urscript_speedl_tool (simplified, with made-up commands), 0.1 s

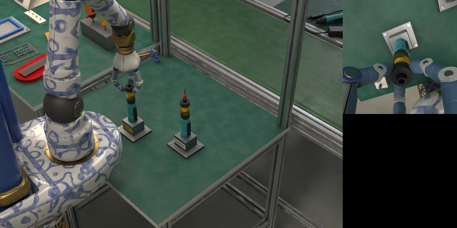R -177 1141 1459, 0 100 0, -16 0 -99, 26, tips 0 -19 145, 20 12 146, -18 10 146. Base. Camera 2097, -2 66 75, 100 3 0

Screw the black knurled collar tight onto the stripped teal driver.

speedl(in_tool([0.000, 0.000, 0.000, 0.03, 0.02, -0.73]), a=5)
rq_move(205)
set_thumb([0.000, -0.011, 0.001])
set_index([0.000, 0.000, 0.000])
set_middle([-0.013, 0.008, -0.002])
set_base([0.000, 0.000, 0.00])
